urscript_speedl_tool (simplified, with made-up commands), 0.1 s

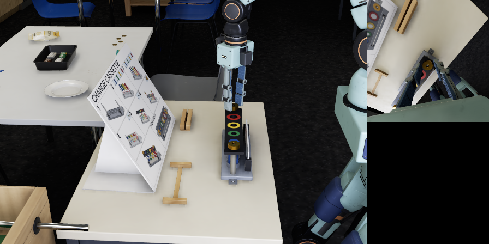R 142 631 1378, 0 100 0, 72 0 70, 38. Base. Camera 1548, -1 45 89, 100 2 0

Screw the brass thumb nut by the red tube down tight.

speedl(in_tool([0.000, 0.000, 0.000, 0.00, 0.00, 0.00]), a=5)
rq_move(219)
set_base([0.000, 0.000, 0.00])
